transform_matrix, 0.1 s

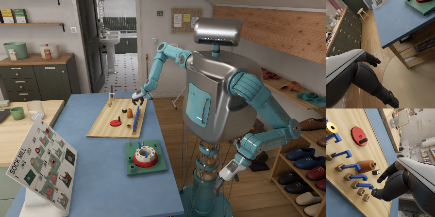R 285 -516 106, -18 -38 -91, 90 -44 0, 11, tips 15 28 125, 15 65 126, 7 43 74. L 192 365 90, -14 -3 -99, -99 -5 14, 96, tips 15 12 123, 21 -106 124, 4 -106 125. Base. Camera 725 846 794, -38 -81 -45, -91 42 1
right matrix: 0.402 0.897 -0.184 0.285 0.814 -0.442 -0.377 -0.516 -0.420 0.002 -0.908 0.106; gripper: 0.011; thumb: 0.015 0.028 0.125; index: 0.015 0.065 0.126; middle: 0.007 0.043 0.074
left matrix: 0.050 -0.988 -0.143 0.192 -0.998 -0.046 -0.033 0.365 0.026 0.144 -0.989 0.090; gripper: 0.096; thumb: 0.015 0.012 0.123; index: 0.021 -0.106 0.124; middle: 0.004 -0.106 0.125
base: 0.000 0.000 0.000

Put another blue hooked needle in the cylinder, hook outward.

right matrix: 0.401 0.897 -0.184 0.286 0.814 -0.442 -0.377 -0.515 -0.420 0.001 -0.908 0.099; gripper: 0.010; index: 0.015 0.064 0.126; middle: 0.007 0.044 0.074
